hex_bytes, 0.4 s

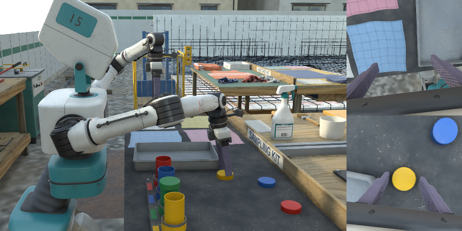R 194 523 1283, 18 98 2, 12 0 -99, 73. L -76 330 1621, 0 100 0, 12 0 -99, 128. Base. Camera 558, 0 24 97, 100 0 0

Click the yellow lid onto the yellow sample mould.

7E8801880800800800741800800800800800800000800800800
